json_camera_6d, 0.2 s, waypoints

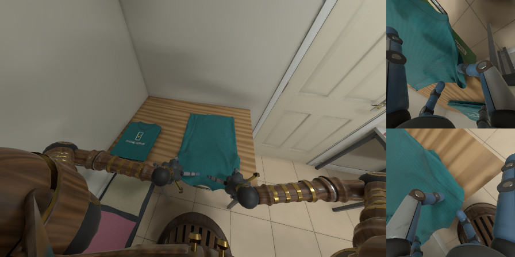R 238 319 772, 10 20 97, -20 96 -18, 51, tips 0 -35 179, 145 0 159, 0 35 179, -146 0 158. L -108 260 824, 10 20 98, -19 96 -18, 51, tips 0 35 179, 142 0 161, 0 -35 179, -142 0 161. Base. Head 11 49. Camera 1626, 0 -65 -76
{"right": {"position": [0.238, 0.319, 0.772], "rotation": [0.975, 0.174, -0.137, -0.197, 0.965, -0.176], "gripper": 0.051, "thumb": [0.000, -0.035, 0.179], "index": [0.145, 0.000, 0.159], "middle": [0.000, 0.035, 0.179], "ring": [-0.146, 0.000, 0.158]}, "left": {"position": [-0.108, 0.260, 0.824], "rotation": [0.976, 0.171, -0.133, -0.193, 0.965, -0.178], "gripper": 0.051, "thumb": [0.000, 0.035, 0.179], "index": [0.142, 0.000, 0.161], "middle": [0.000, -0.035, 0.179], "ring": [-0.142, 0.000, 0.161]}, "base": [0.000, 0.000, 0.000], "head": [0.184, 0.855]}

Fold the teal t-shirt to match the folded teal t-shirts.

{"right": {"position": [0.237, 0.318, 0.771], "rotation": [0.975, 0.174, -0.138, -0.197, 0.965, -0.175], "gripper": 0.050, "thumb": [0.000, -0.035, 0.179], "index": [0.146, 0.000, 0.158], "middle": [0.000, 0.035, 0.179], "ring": [-0.146, 0.000, 0.158]}, "left": {"position": [-0.108, 0.260, 0.822], "rotation": [0.976, 0.171, -0.133, -0.193, 0.965, -0.178], "gripper": 0.050, "thumb": [0.000, 0.035, 0.179], "index": [0.147, 0.000, 0.156], "middle": [-0.001, -0.036, 0.178], "ring": [-0.145, 0.000, 0.158]}, "base": [0.000, 0.000, 0.000], "head": [0.184, 0.855]}
